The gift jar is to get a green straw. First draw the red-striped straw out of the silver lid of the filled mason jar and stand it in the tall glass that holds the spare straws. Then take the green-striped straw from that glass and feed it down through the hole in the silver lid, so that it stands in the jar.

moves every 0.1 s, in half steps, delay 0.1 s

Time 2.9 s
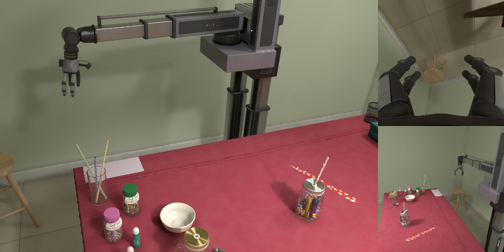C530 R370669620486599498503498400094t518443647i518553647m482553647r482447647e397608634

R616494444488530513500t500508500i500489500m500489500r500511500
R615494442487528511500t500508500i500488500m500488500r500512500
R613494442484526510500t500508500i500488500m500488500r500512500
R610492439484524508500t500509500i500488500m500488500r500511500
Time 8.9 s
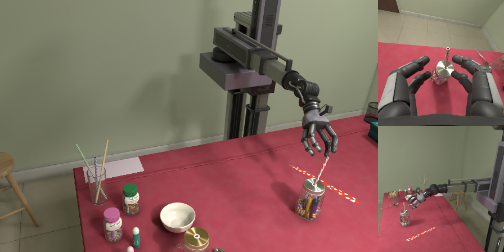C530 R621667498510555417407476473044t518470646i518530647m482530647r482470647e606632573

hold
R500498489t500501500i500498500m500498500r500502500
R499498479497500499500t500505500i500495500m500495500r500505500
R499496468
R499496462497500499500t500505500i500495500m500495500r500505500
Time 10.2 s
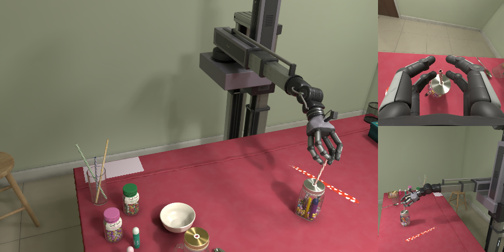C530 R621665484511553416406477473018t518482646i518517647m482517647r482483647e606632560

Rt500504500i500495500m500495500r500505500
Rt500504500i500495500m500495500r500505500
Rt500504500i500494500m500494500r500505500
Rt500504501i500494500m500494500r500506500
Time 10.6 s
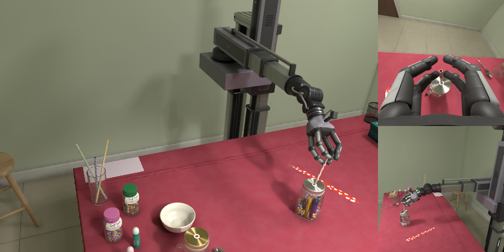C530 R621665484511553416406477473008t518487646i518511647m482511647r482489647e606632560

Rt500504500i500494499m500499499r500501499
Rt500505500i500496500m500500499
Rt500501499i500498499m500495498r500505498
Rt500504498i500493497m500489497r500511497
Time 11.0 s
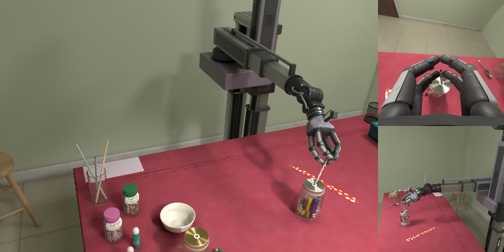C530 R621665484511553416406477473000t518492647i518506647m482511647r482489647e606632560

Rt500503498i500495497m500491497r500509497
R500494500r500508497
R500482500i500496498e500482500
R500468500e500470500
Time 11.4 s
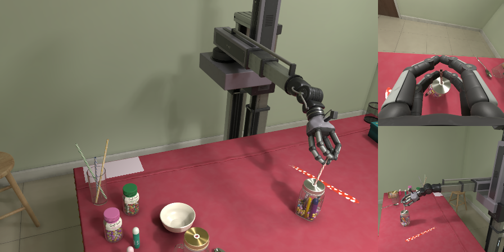C530 R621664484511553416406477473000t518492646i518505646m482510648r482491647e606632560

R500458500e501460502
R500448500e499456503
R500438500e498454507
R500440500e500454506
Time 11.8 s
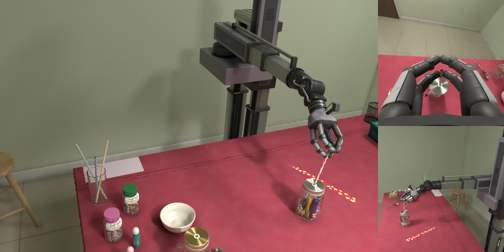C530 R621656484511552416406477474000t518492646i518505646m482510648r482491647e606624560

R500448500e499456503
R500448500e501456502
R500448500t500502499e500454500
R500448500i500496498e501456502
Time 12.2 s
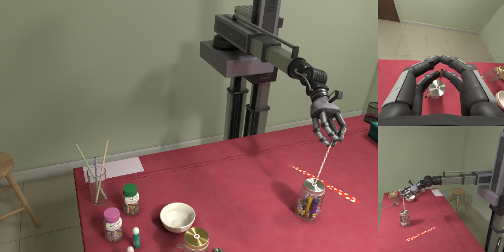C530 R621645484511551415406477474000t518492646i518505646m482510648r482491647e606614561

R500450500e500454500
R500450500e500456500
R500448500e501454502
R500448500e501454502
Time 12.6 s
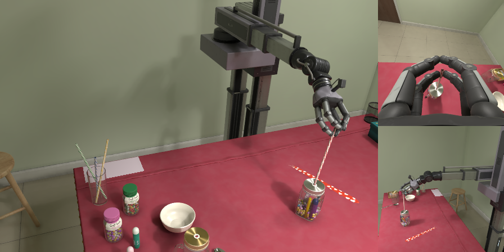C530 R621635485511551415406477474000t518492646i518505646m482510648r482491647e606604561

R500448500e501456502
R500452500e500456500
R500462500e501456496
R500476500e501472496
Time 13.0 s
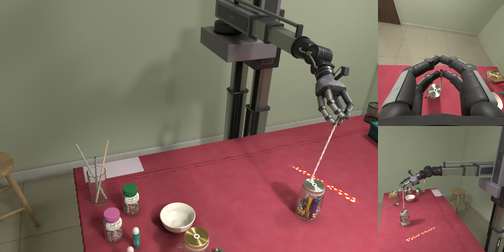C530 R621625485511551415406477474000t518492646i518505646m482510648r482491647e606594560

Ri500497499
hold
hold
hold
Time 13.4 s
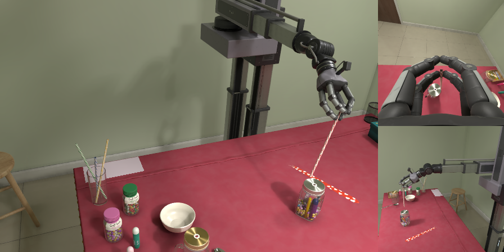C530 R621622485511553416406477473000t518492646i518505646m482510648r482491647e606590560

hold
R475500502
R448500504
R417498504500502500500
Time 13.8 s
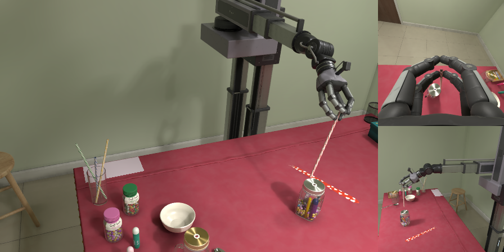C530 R619623485511553416406477473000t518492646i518505646m482510648r482491647e605590560

R400498504499504498500
R395500504499506498500
R394500502499508498500
R394500500499510498500i500496498
